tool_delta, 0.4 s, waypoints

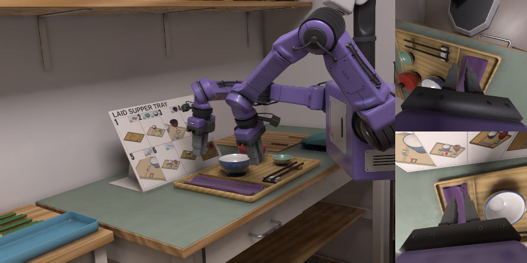R -21 390 1594, -13 99 10, 63 0 78, 20. L 158 389 1444, 21 94 26, -60 34 -73, 20. Base. Camera 1304, -1 20 98, 100 7 0

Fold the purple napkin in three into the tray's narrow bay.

R463498404500500500540 L553471417501500500540 B500500500
